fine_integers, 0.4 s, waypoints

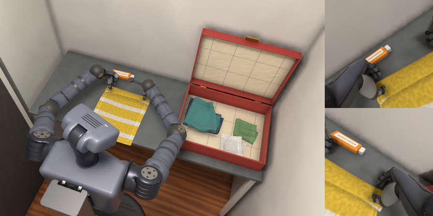R 672 -9 28, -14 12 -98, 99 0 -14, 30, tips 15 25 124, 21 70 125, 4 69 125, -13 70 122, -28 72 109. L 672 201 26, -12 -13 -98, -99 -1 13, 29, tips 15 -25 124, 21 -69 125, 4 -69 125, -13 -70 122, -27 -72 109. Base. Camera -316 -331 1484, 54 12 -83, 31 -95 7
67222,-902,2768,-20973,-20870,255,2957,1525,2488,12408,2073,6951,12516,385,6939,12498,-1261,6962,12153,-2773,7174,10905,67234,20084,2646,21109,-20787,22,2929,1506,-2478,12391,2110,-6881,12517,379,-6934,12493,-1265,-6962,12184,-2713,-7158,10929,0,0,0

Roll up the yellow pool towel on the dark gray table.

67233,-915,2042,-20917,-20971,200,2970,1485,2538,12425,2071,6938,12510,383,6932,12501,-1263,6955,12156,-2766,7158,10904,67250,20028,1899,21124,-20715,-150,2917,1498,-2539,12406,2108,-6877,12514,377,-6926,12497,-1268,-6955,12187,-2702,-7150,10929,-1,1,-3
